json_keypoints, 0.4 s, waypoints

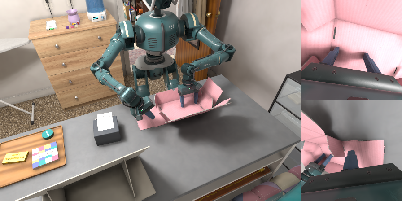R 566 -188 61, -4 52 -85, 6 -85 -52, 0. L 483 55 17, 25 2 -97, 8 -100 0, 75. Base. Camera 1260 -352 805, -73 17 -66, 25 97 -3
{"right": {"points": [570.7, -250.7, 162.9, 565.9, -179.4, 66.0, 567.0, -196.4, 55.5]}, "left": {"points": [452.9, 53.0, 132.7, 487.0, 7.8, 16.7, 479.8, 102.6, 16.6]}, "base": [0.0, 0.0, 0.000]}

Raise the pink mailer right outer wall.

{"right": {"points": [548.4, -265.6, 166.3, 543.3, -224.1, 53.4, 545.0, -243.5, 48.0]}, "left": {"points": [453.9, 54.6, 115.3, 486.7, 8.6, -0.7, 479.9, 103.1, -1.4]}}
